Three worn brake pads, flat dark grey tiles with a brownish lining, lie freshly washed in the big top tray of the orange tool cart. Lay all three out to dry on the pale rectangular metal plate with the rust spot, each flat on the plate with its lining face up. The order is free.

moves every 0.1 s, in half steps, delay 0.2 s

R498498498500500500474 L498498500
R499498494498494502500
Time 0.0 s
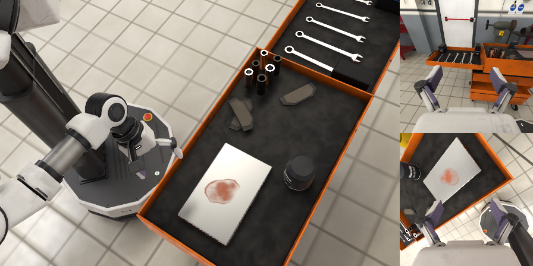C561 R457705339538590479411530465096e390644288 L457693536590507457457502410096e417613572

R502500489495486505500
R505498483491478507500
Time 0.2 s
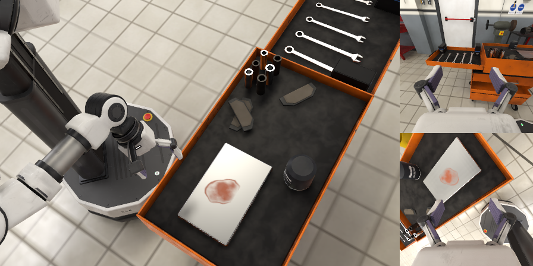C561 R457705339538590479411529463073e391642287 L457693536590507457457502410096e417613572

R507496479487470508500
R511492478485466510500
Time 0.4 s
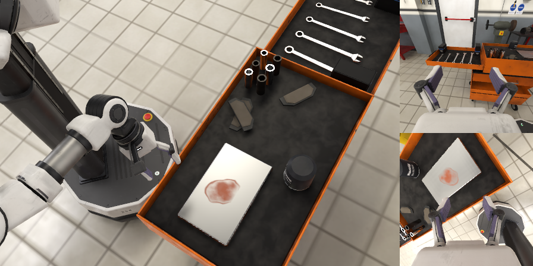C561 R457705337537590479414526457070e394638285 L457693536590507457457502410096e417613572

R517492479486464512500
R521490480486464512500
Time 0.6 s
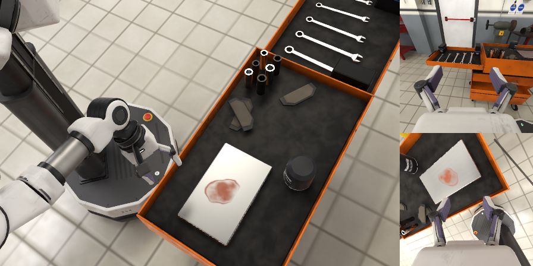C561 R459704335537591479419520446070e400630283 L457693536590507457457502410096e417613572

R524486486486464512500e610388505
R527482492486464512500e618388518
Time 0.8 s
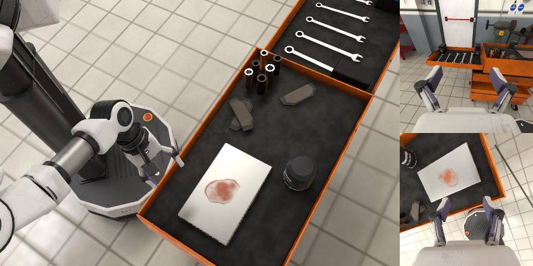C561 R460704333536591479424516437070e405625282 L457693536590507457457502410096e417613572

R528480500486464514500e614398531
R528480508486464512500e612404545
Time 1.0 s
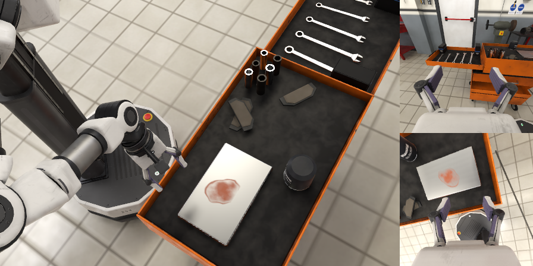C561 R464702332534591479434508425070e421609283 L457693535590507457457502410096e417613572

R527482514486464512500e617406560
R525484518486464514500e619410574
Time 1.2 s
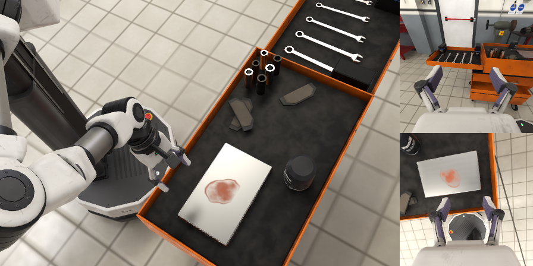C561 R467701332533592478443501418070e431600287 L457693536590507457457502410096e417613572

R526488524486464514500e617418589
R529490530488462514500e613428602
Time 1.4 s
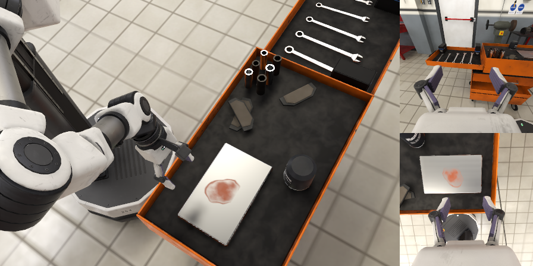C561 R470699334532592478454494411070e443592293 L457693536590507457457502410096e417613572

R530494534488464512500e605440611
R528496538488464512500
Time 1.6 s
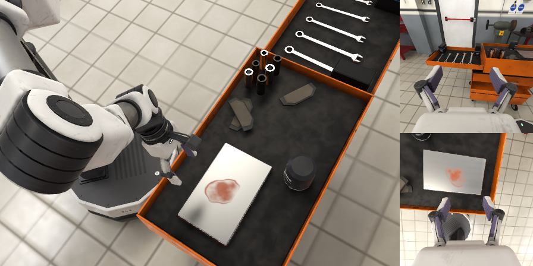C561 R472699336530593477463490408070e449588298 L457693536590507457457502410096e417613572

R529500540486464514500
R529502544488464514500
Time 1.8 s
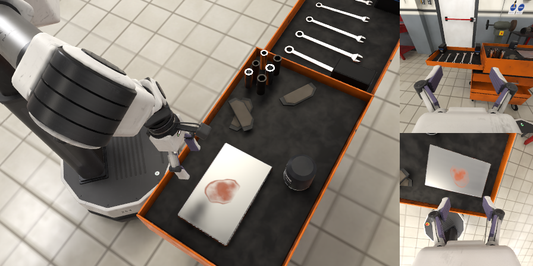C561 R476698341529593477479483404070e464579315 L457693536590507457457502410096e417613572

R532506546488462514500
R532508548488462514500
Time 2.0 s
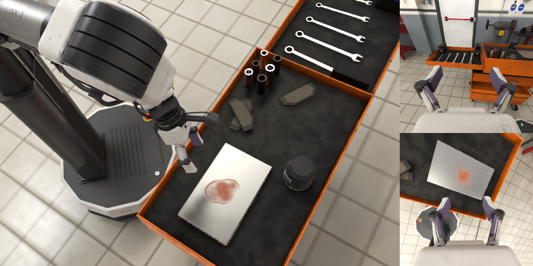C561 R479699345527593476492477403070e472576328 L457693536590507457457502410096e417613572

R532510548488464514500
R532512548490464514500
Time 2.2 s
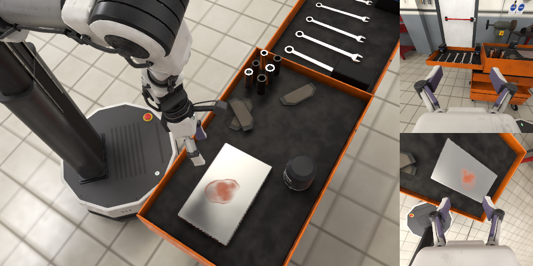C561 R483700350526593475506473404070e477574340 L457693536590507457457502410096e417613572

R532512548490464514500
R532514550490462514500
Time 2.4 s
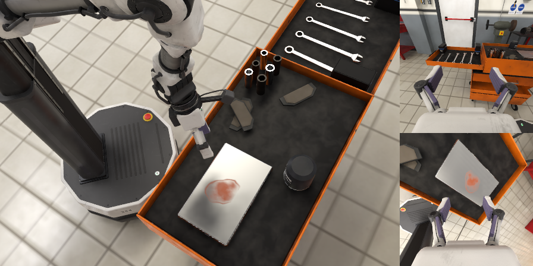C561 R486701355524594474519469407070e481574352 L457693536590507457457502410096e417613572

R530516550490462514500
R528518548490464512500
